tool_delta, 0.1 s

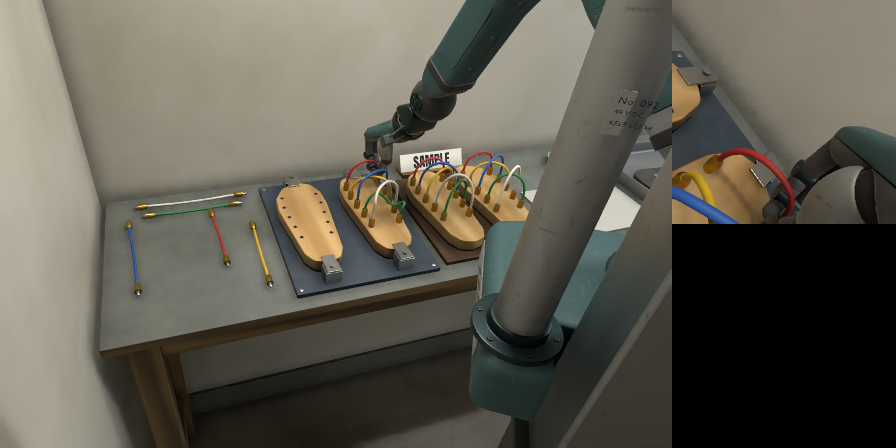R 119 551 892, 3 100 2, -52 0 86, 0, tips 16 41 124, 21 52 124, 5 51 122. Base. Camera 612, 4 61 79, 100 -6 0

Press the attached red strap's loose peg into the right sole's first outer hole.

R498499504500500500500t498501500i500498499m500497499 B500500500
